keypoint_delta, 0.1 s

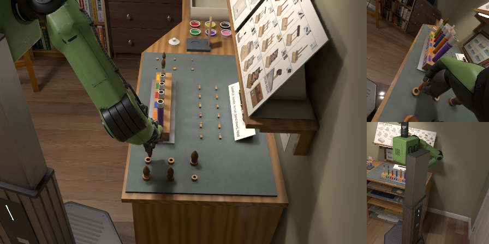R -79 1069 953, -1 100 -1, 23 1 97, 11, tips 16 34 124, 24 60 125, 7 60 126, -10 42 57. Base. Camera 1972, 3 70 71, 100 -4 0

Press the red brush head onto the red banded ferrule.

R531477530504500510500500488t501508498i499498499m500495498r500500500 B500500500
